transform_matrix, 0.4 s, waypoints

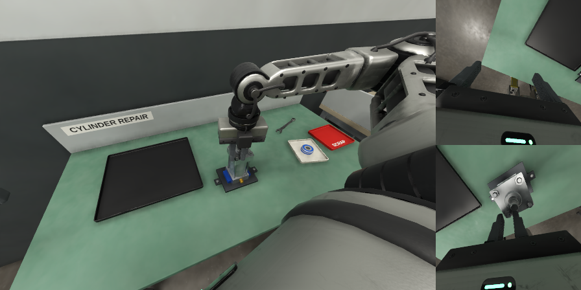R 309 -242 157, 0 0 -100, -47 -88 0, 20. L 395 257 253, 0 0 -100, 0 -100 0, 110. Base. Head -33 45. Camera 108 -44 477, 59 -39 -71, -54 -84 0
right matrix: 0.880 -0.475 0.000 0.309 -0.475 -0.880 0.002 -0.242 -0.001 -0.002 -1.000 0.157; gripper: 0.020
left matrix: 1.000 0.001 0.000 0.395 0.001 -1.000 -0.001 0.257 0.000 0.001 -1.000 0.253; gripper: 0.110
base: 0.000 0.000 0.000
head: -0.575 0.784

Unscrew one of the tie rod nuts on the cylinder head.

right matrix: 0.161 -0.987 0.001 0.312 -0.987 -0.161 0.001 -0.239 -0.001 -0.001 -1.000 0.157
left matrix: 1.000 0.001 0.000 0.395 0.001 -1.000 0.000 0.257 0.000 0.000 -1.000 0.253
head: -0.573 0.784
